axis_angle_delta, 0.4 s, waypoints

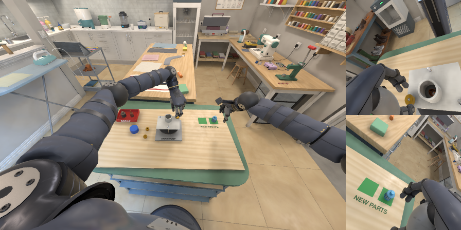R 667 -69 162, 0 0 -100, 97 26 0, 59, tips 14 9 124, 24 84 126, 6 83 125, -10 40 66, -21 39 59. L 585 198 166, 0 1 -100, 65 76 1, 33, tips 16 -23 124, 24 -70 125, 6 -70 125, -10 -41 60, -22 -40 55. Base. Head 22 46. Camera 126 28 646, 65 26 -72, 38 -93 0

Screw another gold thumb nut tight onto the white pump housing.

right position: 0.0 0.1 0.1; rotation: -0.90 -0.42 0.04 0.1; gripper: 5.9; thumb: 0.0 0.0 0.0; index: 0.0 0.0 0.0; middle: 0.0 0.1 0.0; ring: 0.0 0.0 0.0; little: 0.0 0.0 0.0
left position: -2.1 4.3 1.2; rotation: -0.01 -0.01 1.00 44.4; gripper: 3.4; thumb: -0.1 0.1 0.0; index: 0.0 -0.1 0.0; middle: 0.0 -0.1 0.0; ring: 0.0 0.0 0.5; little: 0.1 0.1 0.4
base: 0.0 0.0 0.0
